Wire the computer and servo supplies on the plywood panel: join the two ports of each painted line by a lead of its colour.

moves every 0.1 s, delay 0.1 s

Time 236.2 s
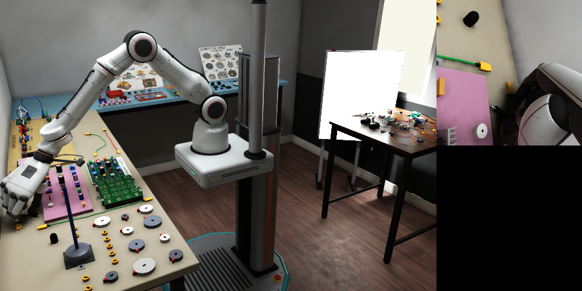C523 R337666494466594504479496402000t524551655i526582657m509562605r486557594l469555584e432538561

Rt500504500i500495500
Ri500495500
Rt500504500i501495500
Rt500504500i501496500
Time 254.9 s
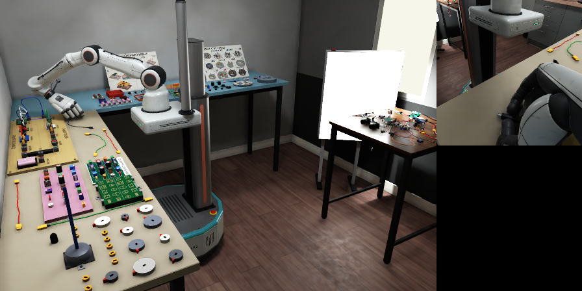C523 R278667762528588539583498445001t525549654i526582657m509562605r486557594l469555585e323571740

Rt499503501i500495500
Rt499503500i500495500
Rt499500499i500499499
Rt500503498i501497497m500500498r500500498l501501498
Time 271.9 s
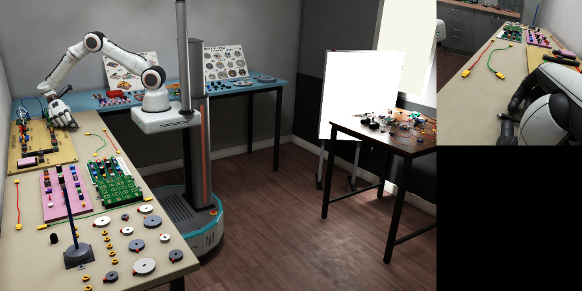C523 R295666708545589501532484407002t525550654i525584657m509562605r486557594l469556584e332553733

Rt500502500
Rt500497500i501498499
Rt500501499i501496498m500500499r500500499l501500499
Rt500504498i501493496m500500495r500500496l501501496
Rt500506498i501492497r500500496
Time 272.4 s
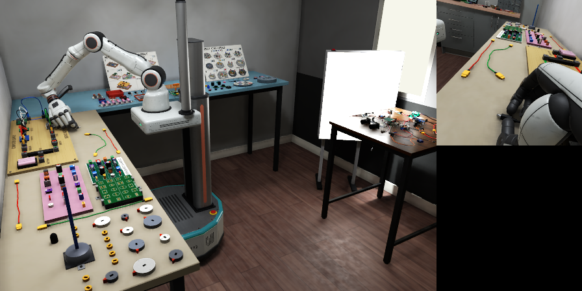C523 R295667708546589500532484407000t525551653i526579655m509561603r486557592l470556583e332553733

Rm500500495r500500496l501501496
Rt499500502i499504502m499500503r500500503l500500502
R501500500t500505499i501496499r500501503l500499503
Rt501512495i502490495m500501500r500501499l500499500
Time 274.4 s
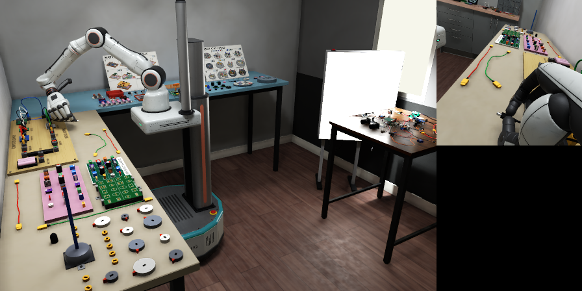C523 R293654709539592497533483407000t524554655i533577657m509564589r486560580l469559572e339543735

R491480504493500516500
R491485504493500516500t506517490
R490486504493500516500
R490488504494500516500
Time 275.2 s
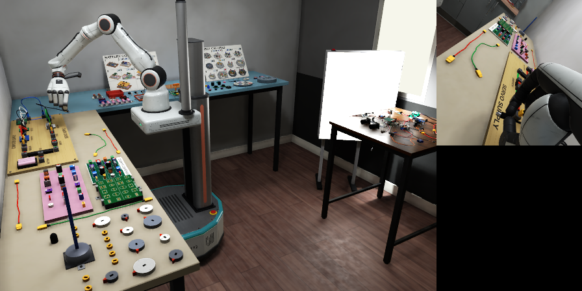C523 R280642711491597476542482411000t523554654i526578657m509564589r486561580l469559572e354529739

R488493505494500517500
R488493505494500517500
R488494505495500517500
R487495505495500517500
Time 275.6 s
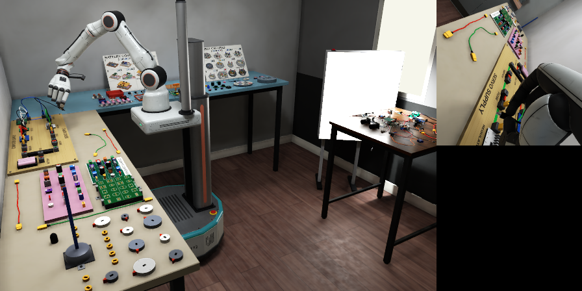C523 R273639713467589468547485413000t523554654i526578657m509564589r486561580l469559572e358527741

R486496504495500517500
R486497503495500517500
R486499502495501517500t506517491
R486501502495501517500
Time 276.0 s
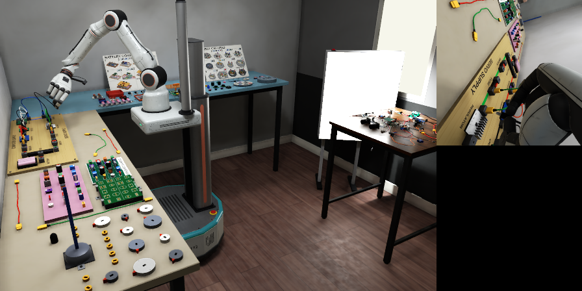C523 R265637714444572460550491414000t523554654i526578657m509564589r486561580l469559572e359527743

R486503503495500518500
R486508504495501518500
R486513503495501517500
R489519501496502516500
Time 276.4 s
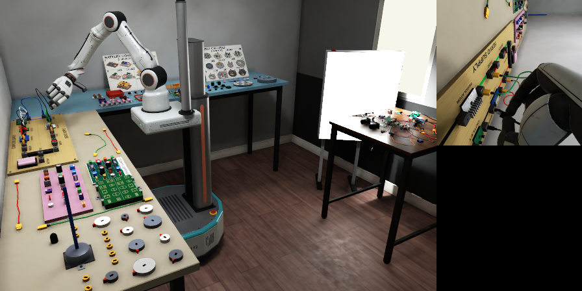C523 R258638715429555456550497414000t525554655i526577657m509564589r486561580l469559572e355531747

R493525500497502514500
R498525499498502510500
R501521499499501506500
R502513499
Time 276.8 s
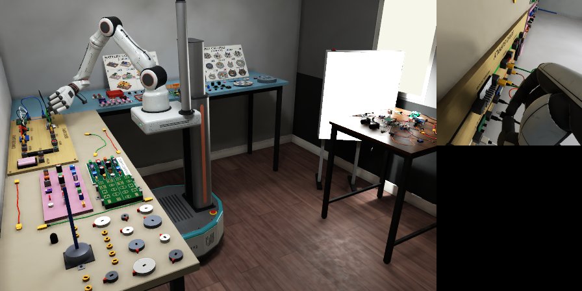C523 R254648715419539456549501413000t525554655i526577657m509564589r486561580l469559572e348537750

hold
hold
hold
hold
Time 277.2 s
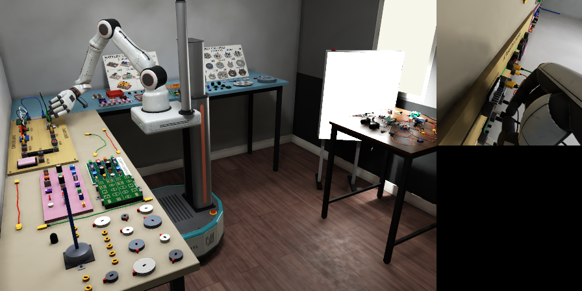C523 R254650715419538456549502413000t525554655i526577657m509564589r486561580l469559572e347538751

R500501499500500503500
R499503498500500505500
R499504498
R500503499
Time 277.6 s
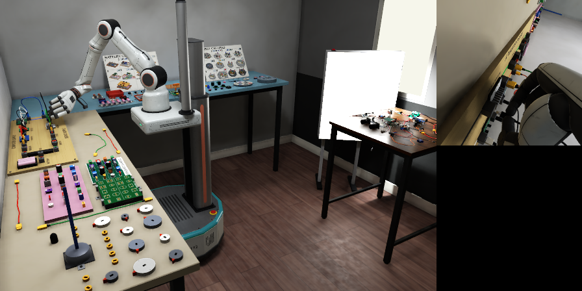C523 R254651714417535455549504413000t525554655i526577657m509564589r486561580l469559572e346539751

R501503500
R501504500
hold
hold
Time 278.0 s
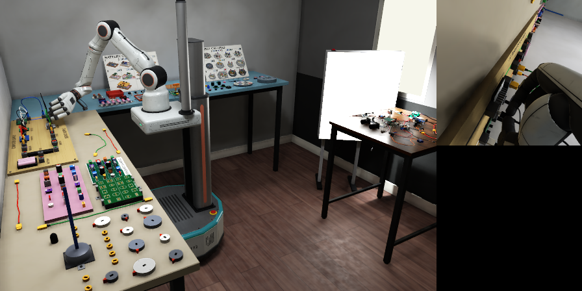C523 R254653714417535455549504413000t525554655i526577657m509564589r486561580l469559572e345540751

hold
R501501499501500498500
R502501499502500496500
R502501500503500494500
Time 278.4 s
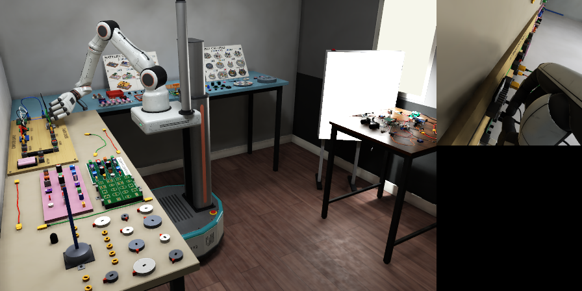C523 R254653714418538456549504413000t525554655i526577657m509564589r486561580l469559572e346539750

R502501500503501493500
R502501500504501494500
R502500500504500494500
hold
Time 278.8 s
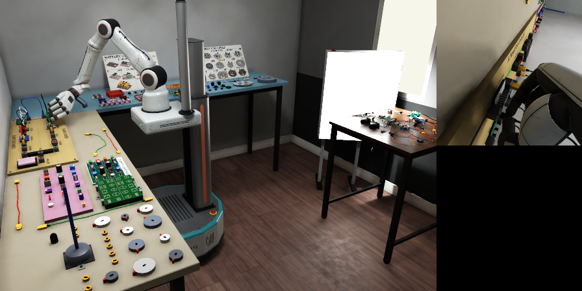C523 R254654714422547459549504413000t525554655i526577657m509564589r486561580l469559572e347537748

R502501500
hold
hold
R503501501
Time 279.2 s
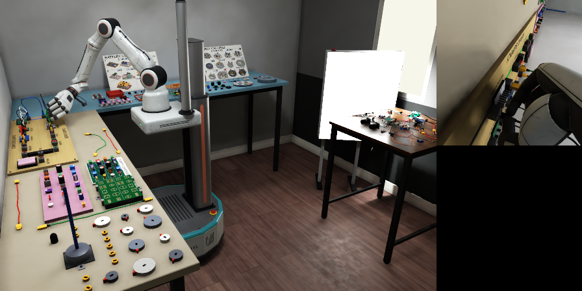C523 R254654714422548459549504413000t525554655i526578657m509564589r486561580l469559572e347537748

R504502502
R504504502500500499500
R503506502
R502506502
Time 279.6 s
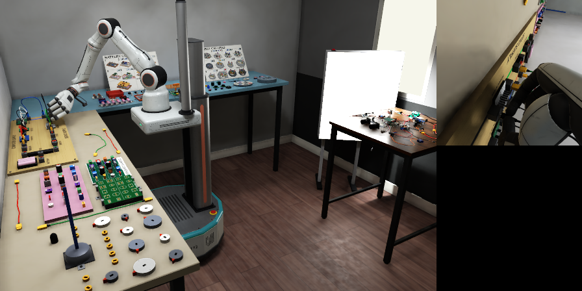C523 R254655714423548459549504413000t524554655i526578657m509564589r486561580l469559572e347538749

R502505501
hold
hold
R502504501
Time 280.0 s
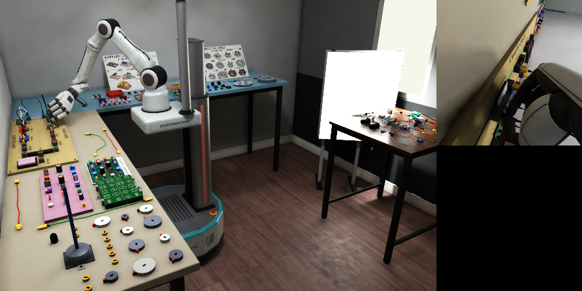C523 R254655714423548459549504413000t524554654i526578657m509564589r486561580l469559572e347538749

R502503501t502509496i502491495
R501502500500500500500t500501500i500499500
R501501500t500499500i500501500
Rt501498500i500502500
Rt501497500i500502500
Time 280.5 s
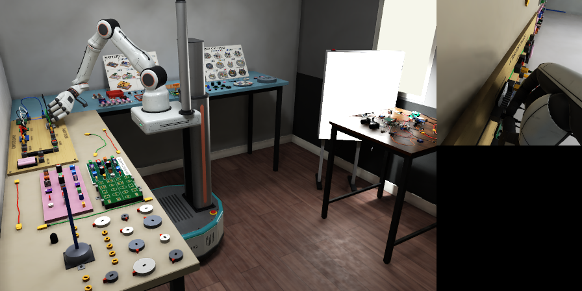C523 R254656715423548459549504413000t524553655i526580657m509564589r486561580l469559572e347538749

R500499499t500497500i499502500
Rt500495500i499507499m500499505r500498503l500499502
Rt500497500i499505499m500498510r500499505l500499505
Rm500497511r500499505l500498504
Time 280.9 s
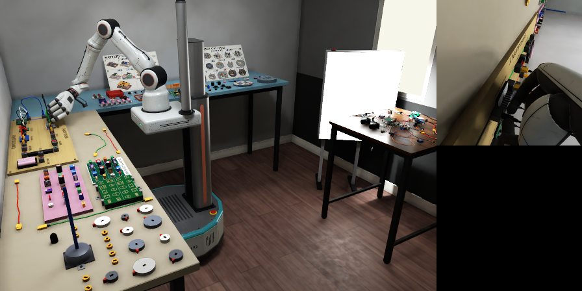C523 R254656714423548459549504413005t524548655i525586657m509562596r486559584l469558576e347538749

R505497502500501500500m500498506r500498509l501497507
R512492505499503499500m500499505r500498507l501499505
R517487507497505496500m500500503r500499507l500501504
R518483508495509493500m500500503l500500502
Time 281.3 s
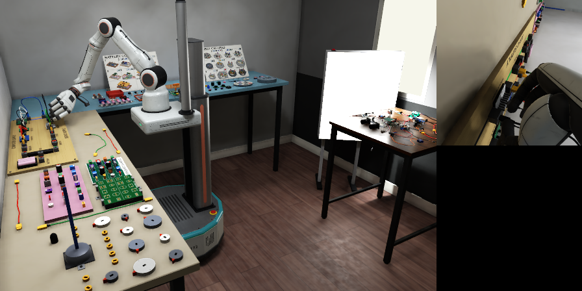C523 R259652717422551462543499410004t524548655i525586657m509560603r486557592l469557582e351534749

R516483507493512491500i500499500m500501502l501499503
R514485505493512491500m500501502
R511487504493512491500
R510487503492512492500m500501502
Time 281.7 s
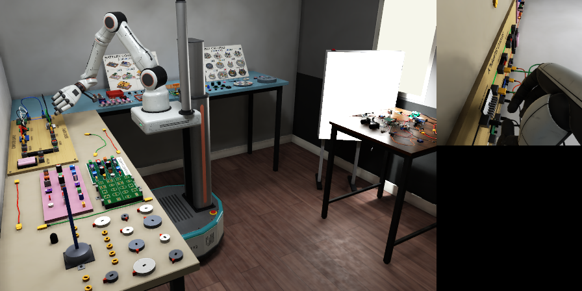C523 R265646720424558471524484404004t524548655i525586657m509561604r486557594l470556584e359528748

R510486503492512492500
R511486504492513492500
R514483506492512494500
R517479507493510496500
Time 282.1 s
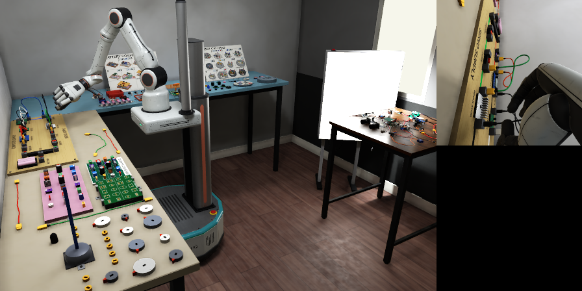C523 R269641722426563478506472404005t524548655i525586657m509562605r486557594l470556584e368522746

R515481507495506497500
R508491503
R502498501
R500500500500500500500
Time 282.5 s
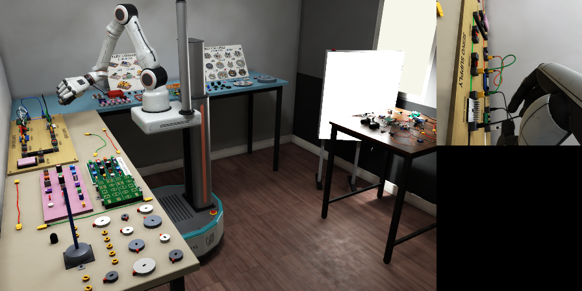C523 R273636724426564479499468405005t524548655i525586657m509562605r486557594l470556584e374519744

hold
B500501500
B500506500
B500513500
R501499498 B500521500
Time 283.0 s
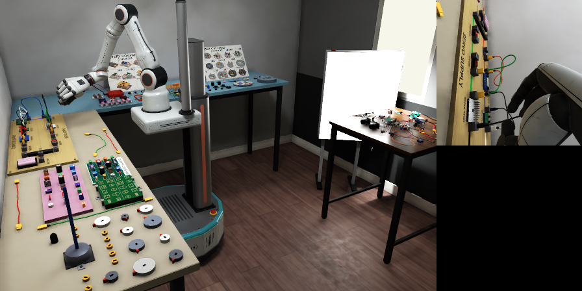C523 R274636723426564479499468405005t524548655i525586657m509562605r486557594l470556584e375520742

B501528500
B501535500
B501541500
B500546500
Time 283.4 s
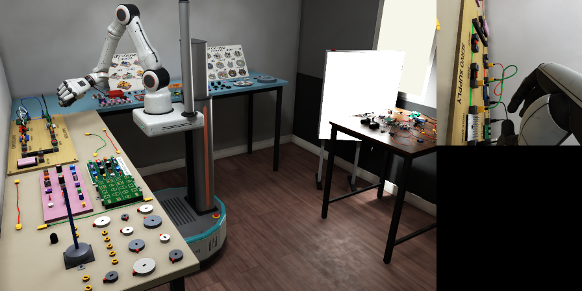C523 R281636709426564479499468405005t524548655i525586657m509562605r486557594l470556584e381519729

B500552500
B501555500
B501560500
B501564500
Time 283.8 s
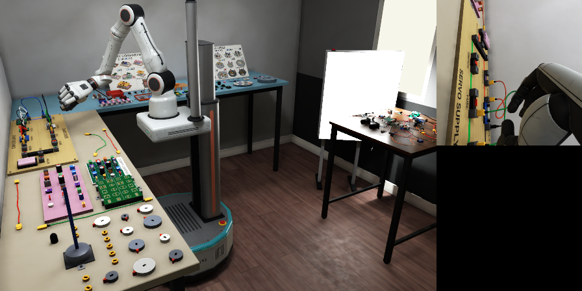C523 R292636687426564479499468405005t524548655i525586657m509562605r486557594l470556584e393520708

B501567499
B501569499
B501571500
B501571500
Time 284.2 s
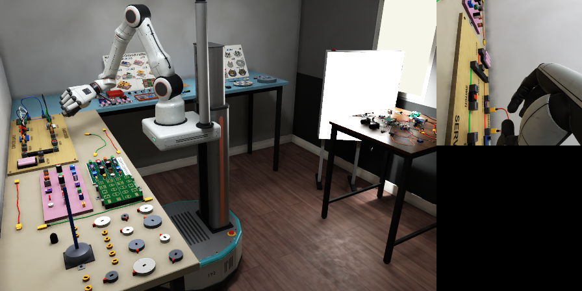C523 R305636664426564479499468405005t524548655i525586657m509562605r486557594l470556584e407520681

B501571500
B501571500
B501570500
B501566500
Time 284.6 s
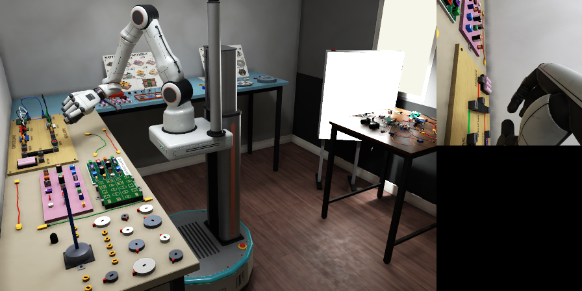C523 R321636633426564479499468405005t524548655i525586657m509562605r486557594l470556584e421519653

B501564500
B501560500
B501556500
B501550500
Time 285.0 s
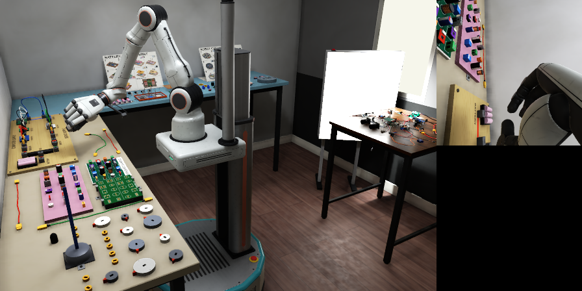C523 R333636609426564479499468405005t524548655i525586657m509562605r486557594l470556584e433519629

B501545500
B501539500
B501533499
B500526499
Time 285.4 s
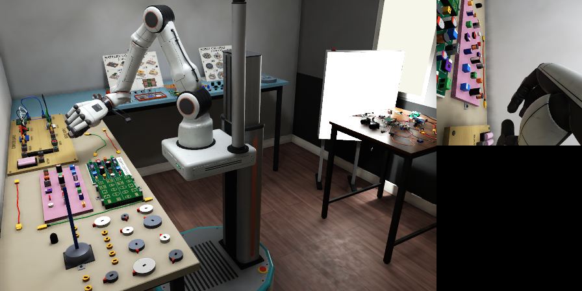C523 R341636593426564479499468405005t524548655i525586657m509562605r486557594l470556584e442519613

B500520500
B500513501
hold
hold
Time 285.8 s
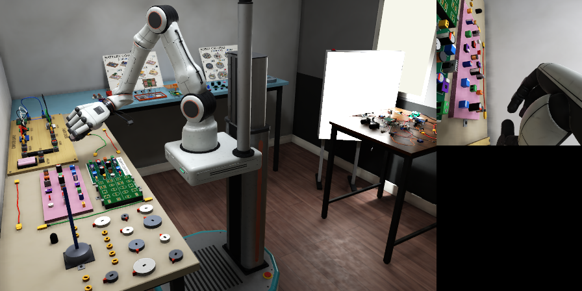C523 R344636588426564479499468405005t524548655i525586657m509562605r486557594l470556584e444519608

hold
hold
hold
R500499490499501500500
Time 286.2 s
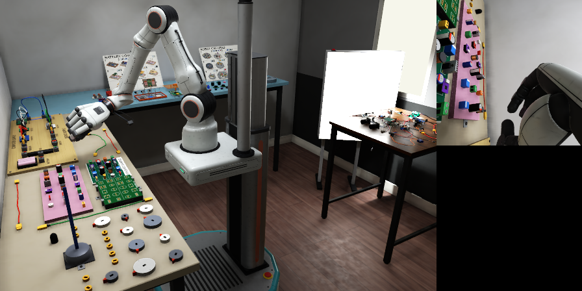C523 R344636588426564479499468405005t524548655i525586657m509562605r486557594l470556584e444519608

R499500479498502499500
R498500469497505497500
R498499465495509495500
R498499465493512494500
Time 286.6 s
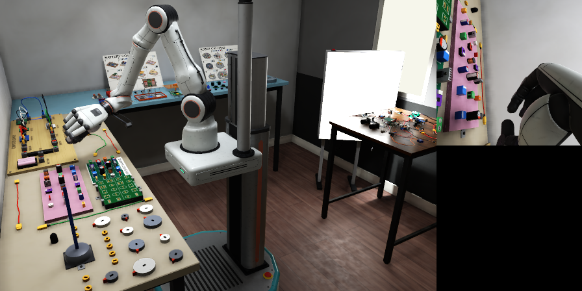C523 R343636576428567482490464407005t524548655i525586657m509562605r486557594l470556584e446518603

R499499466491513493500
R498499468491514493500
R498499468491515493500
R498499468491514493500
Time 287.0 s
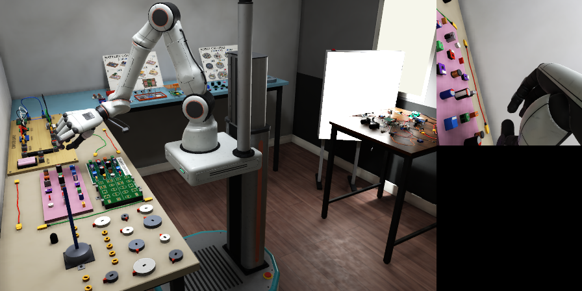C523 R342637564432572487469456416005t524548655i525586657m509562605r486557594l470556584e450516595

R498499469491514493500
R498499470491514493500
R498499469491514493500
R497499469491514493500
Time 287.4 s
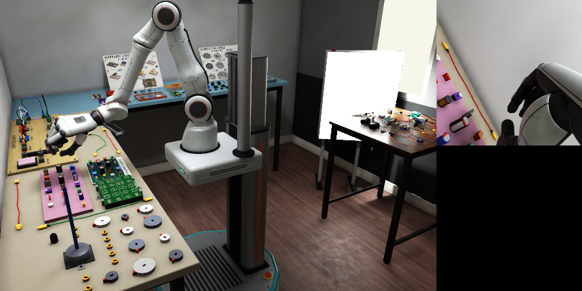C523 R341637549440580491444451433005t524548655i525586657m509562606r486557594l470556584e453515589

R497499470491514493500
R497499470491513492500
R498499470491513492500
R497499469491514492500
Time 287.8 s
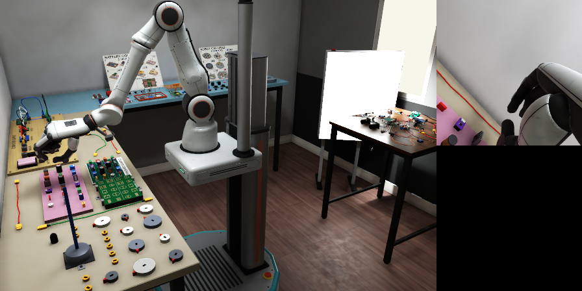C523 R340637535449586491426451454005t524548655i525586657m509562606r486557594l470556584e454515584

R497500470491513492500
R497499471491512492500
R497499471490513492500
R497500471490513492500
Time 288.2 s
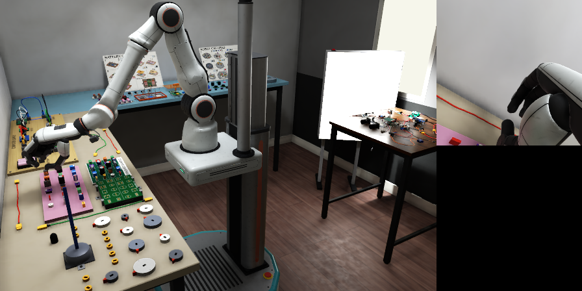C523 R340638521459591488413458477005t524548655i525586657m509562606r486557594l470556584e452517578

R497501472491512492500
R497502472490512491500
R497503472490512491500
R497504473490512491500
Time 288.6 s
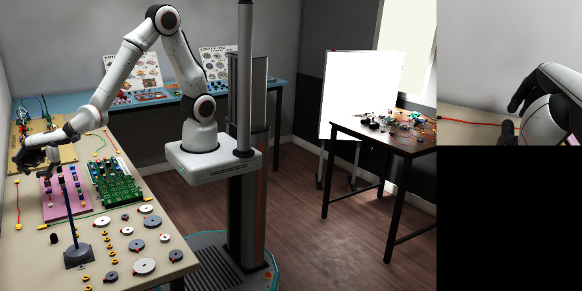C523 R339639508469593481405469499005t524548655i525586657m509562606r486557594l470556584e449519571

R497506473490512491500
R497509474490512490500
R497514476491512490500
R497520481492511491500
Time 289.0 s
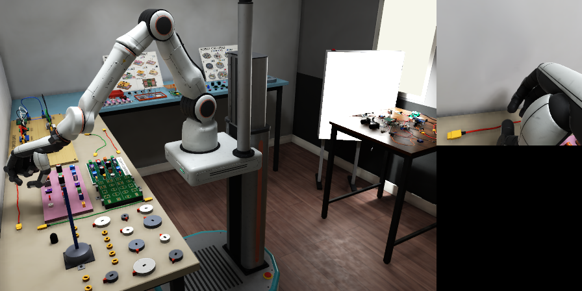C523 R338643497478594473403483517005t524548655i525586657m509562606r486557594l470556584e444523564

R497526486494509492500
R498526493496506494500
R499520497498503496500
R500511500
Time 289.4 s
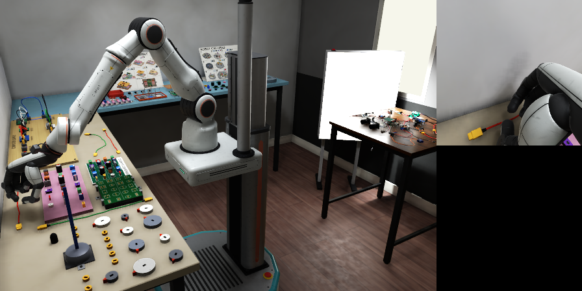C523 R338654491486594468405496530005t524548655i525586657m509562606r486557594l470556584e437529558

hold
hold
hold
hold
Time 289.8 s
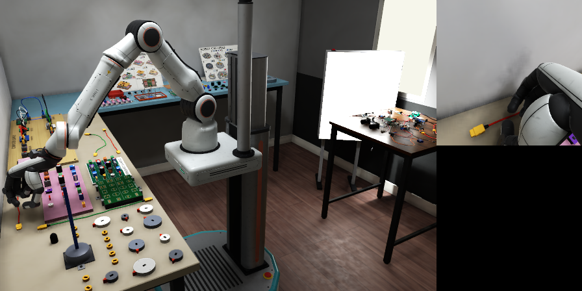C523 R337656491486594468405496530005t524548655i525586657m509562606r486557594l470556584e437530557

R500499501
R500499502
R500499502
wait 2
R499506496499501500500
R497513491
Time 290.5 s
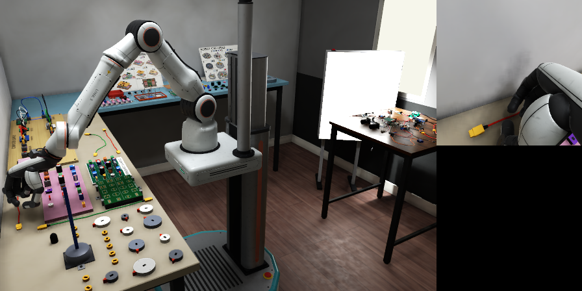C523 R337657490486594468405496530005t524548655i525586657m509562606r486557594l470556584e436530557

R497519490
R497518492
R499515495
R499511497
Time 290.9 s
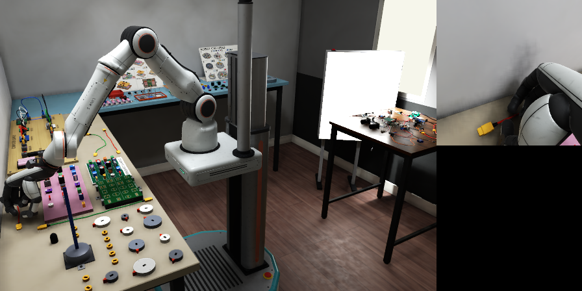C523 R336665486486594468405497531005t524548655i525586657m509562606r486557594l470556584e432536552

R500505499
hold
hold
Ri500499500
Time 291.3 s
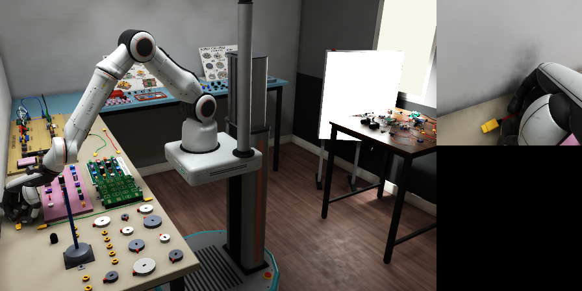C523 R336666486486594468405497531004t524548654i525586657m509562606r486557594l470556584e431537551

Rt500504500i501495500
hold
Rt500504500i501495500
Rt500503500i500495500
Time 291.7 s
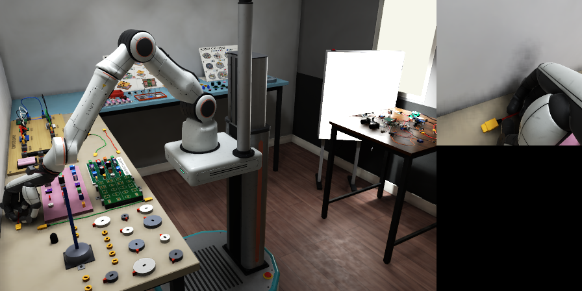C523 R336667486486594467405497531000t524551654i526582657m509562606r486557594l470556584e431537551

Rt500503500i500495500
Rt500503500i500495500
Rt500504500i501494499
Rt500504500i501494499
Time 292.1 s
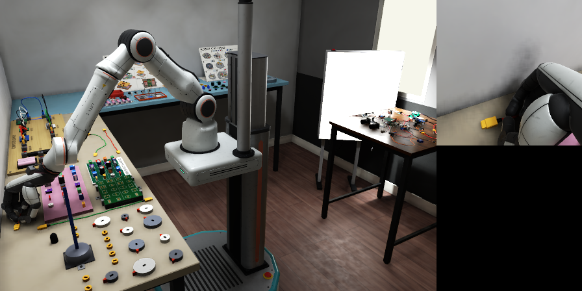C523 R336666486486594468405497531000t525555655i526576657m509562606r486557594l470556584e431537551

Rt500504500i501495499
Rt500505500
Rt500502499
Rt501509495i502491494m500500497r500500497l500500498
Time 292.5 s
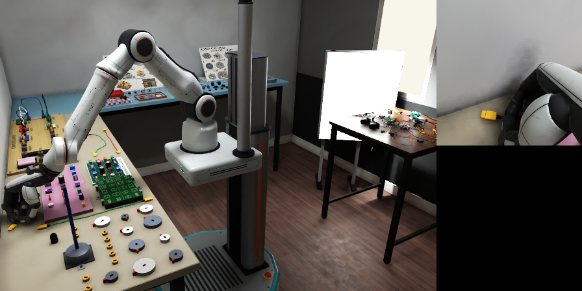C523 R336666486486594467405497531000t525556656i527574658m509562606r486557594l470556584e431537551

Rt502515491i503484489m500499495r500500496l500500496
Rt502519489i504481487r500500496l501501496
R501496501m500500495r500500496l501501496
R501492501m500500495r500500496l501501497
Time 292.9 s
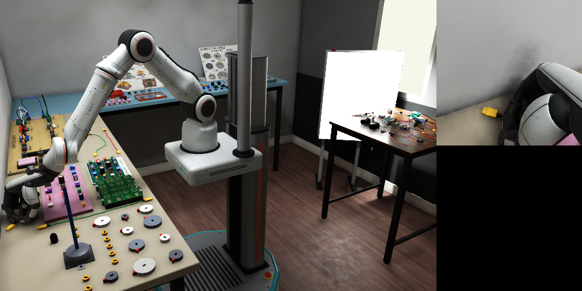C523 R336666486486594467405497531000t525557655i527573657m509561600r486557589l470557580e431536551

R502486501t502515492i504484490r500500496l500501497
R502483502t501511494i503488493m500500496r499501496l500501497
R502487502t501508496i502491495m500500496r499501496l500501497
R501493501m500500496r500501496l500501497
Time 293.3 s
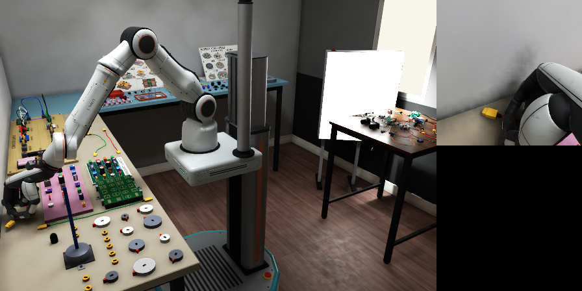C523 R336661486486593467405496531000t528556655i531573658m509561595r486558584l470558576e434533553

Rm500500496r500501496l500501497
Rm500501497
R500499501m500502498r499502498
Rm500502498
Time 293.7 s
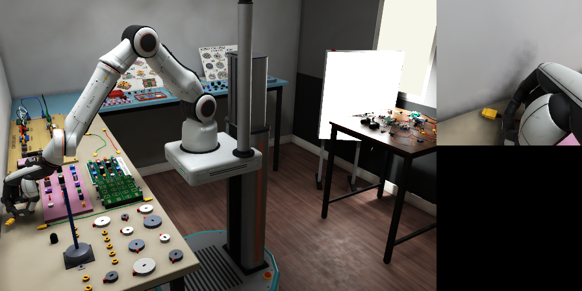C523 R336660486486594468405497531000t525557655i527573658m509562590r486559580l469559573e434533553

R500494501499500501500m500502499r499502499
R501483502499499502500r500502499
R501471503498498505500
R501463504495495507500
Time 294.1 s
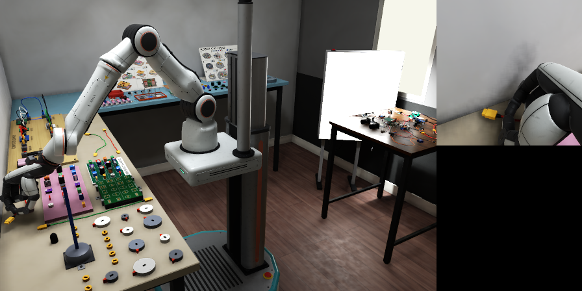C523 R336654486483592466405493529000t525557655i527573658m509564589r486561579l469559573e437530556

R501462505494493509500t501510495i502490494
R501465506494493509500t501512494i502488493
R501468507493493508500t501514492i502486491
R501469508494492508500t501516491i502484489
